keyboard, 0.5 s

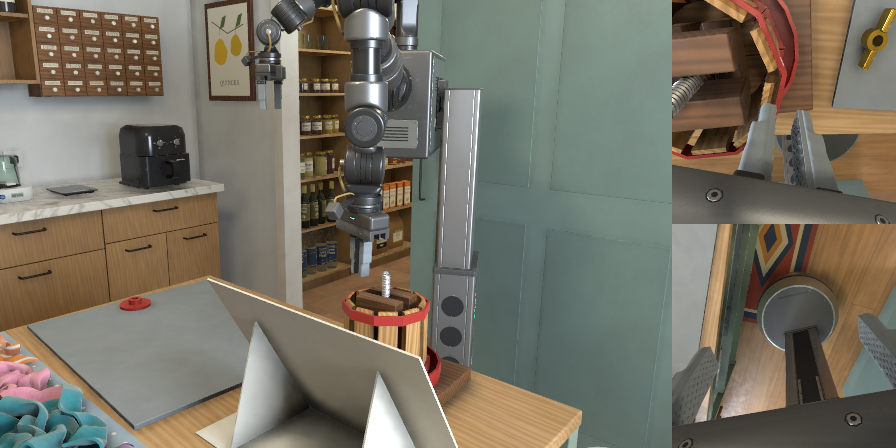R -197 41 1775, 0 100 0, 27 0 96, 110. L 47 343 1094, -3 100 5, -57 -6 82, 14. Base. Camera 563, 0 22 97, 100 0 0

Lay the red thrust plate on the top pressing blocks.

L> a55 r21 w46 i1 e5 j2 z40
